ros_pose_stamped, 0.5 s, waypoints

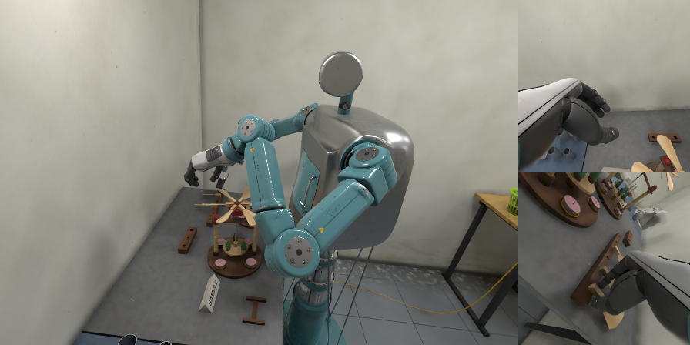R 425 -484 41, 24 -5 -97, 19 98 0, 10, tips 15 29 124, 15 65 126, 6 43 74. L 460 131 428, 11 -46 -88, -97 -24 0, 31, tips 15 -23 125, 22 -69 125, 4 -70 125. Base. Camera 410 803 784, -13 -89 -44, -99 11 7
right_pose: {position: {x: 0.4250, y: -0.4838, z: 0.0414}, orientation: {x: 0.094, y: 0.988, z: -0.013, w: 0.122}}
right_gripper: {position: 0.0098}
right_thumb: {thumb_x: 0.0147, thumb_y: 0.0293, thumb_z: 0.1245}
right_index: {index_x: 0.0154, index_y: 0.0648, index_z: 0.1259}
right_middle: {middle_x: 0.0065, middle_y: 0.0434, middle_z: 0.0740}
left_pose: {position: {x: 0.4600, y: 0.1311, z: 0.4275}, orientation: {x: 0.765, y: -0.597, z: 0.190, w: 0.150}}
left_gripper: {position: 0.0314}
left_thumb: {thumb_x: 0.0151, thumb_y: -0.0232, thumb_z: 0.1246}
left_index: {index_x: 0.0215, index_y: -0.0695, index_z: 0.1250}
left_middle: {middle_x: 0.0043, middle_y: -0.0698, middle_z: 0.1252}
base: {forward: 0.0000, left: 0.0000, turn_left: 0.000}

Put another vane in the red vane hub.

right_pose: {position: {x: 0.4250, y: -0.4837, z: 0.0404}, orientation: {x: 0.094, y: 0.988, z: -0.014, w: 0.123}}
right_gripper: {position: 0.0000}
right_thumb: {thumb_x: 0.0147, thumb_y: 0.0353, thumb_z: 0.1245}
right_index: {index_x: 0.0159, index_y: 0.0566, index_z: 0.1260}
right_middle: {middle_x: 0.0065, middle_y: 0.0433, middle_z: 0.0734}
left_pose: {position: {x: 0.4602, y: 0.1310, z: 0.4279}, orientation: {x: 0.765, y: -0.597, z: 0.190, w: 0.150}}
left_gripper: {position: 0.0319}
left_thumb: {thumb_x: 0.0152, thumb_y: -0.0226, thumb_z: 0.1246}
left_index: {index_x: 0.0215, index_y: -0.0700, index_z: 0.1250}
